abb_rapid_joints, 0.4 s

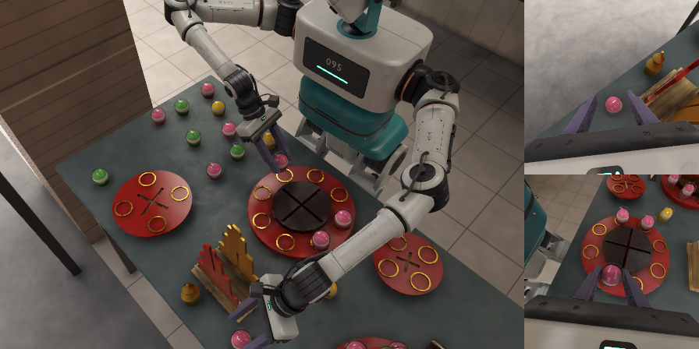R joints 103 43 -109 128 -77 43 -18, 329 -7 884, -5 57 -82, 100 8 0, 49. L joints 96 28 -117 45 -53 45 -28, 747 237 866, 48 -32 -82, -55 -84 0, 70. Torso joints 293. Base. Camera 914 458 1832, -44 -40 -80, -68 73 0
T_ROB_R: MoveAbsJ [103.4,43.4,-109.1,127.5,-77.4,42.7,-18.2], vmax, fine, tool0;
T_ROB_R: g_MoveTo 48.5;
T_ROB_L: MoveAbsJ [95.7,27.6,-116.6,44.8,-53.0,44.7,-27.7], vmax, fine, tool0;
T_ROB_L: g_MoveTo 69.6;
Set_torso [293.4];
Set_base [0.0,0.0,0.0];

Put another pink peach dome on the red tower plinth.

T_ROB_R: MoveAbsJ [102.8,19.7,-107.8,123.5,-89.2,37.5,3.6], vmax, fine, tool0;
T_ROB_R: g_MoveTo 44.7;
T_ROB_L: MoveAbsJ [95.7,27.7,-116.6,44.9,-53.1,44.7,-27.6], vmax, fine, tool0;
Set_torso [292.3];
Set_base [-0.2,0.0,0.0];
